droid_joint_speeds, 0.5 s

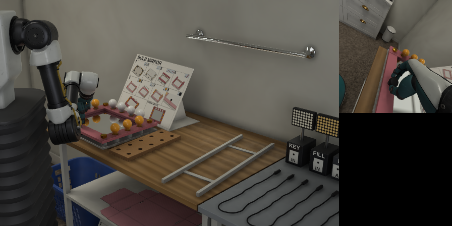R joints -8 10 125 26 -81 -22, 374 -209 79, 0 0 -100, 86 51 0, 22, tips 15 27 124, 23 63 125, 6 65 126, -10 43 56, -22 41 51. Torso joints 398. Base. Camera -1496 -664 779, 94 3 -34, 3 -100 -1

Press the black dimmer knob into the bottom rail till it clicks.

[-0.01, -0.02, -0.05, -0.01, 0.05, -0.03, 0.93, -0.002, 0.001, 0.002, 0.000, 0.000, 0.000, 0.000, -0.002, -0.002, 0.000, 0.000, 0.000, 0.000, 0.000, 0.000, 0.000, 0.000, 0.000, 0.000]
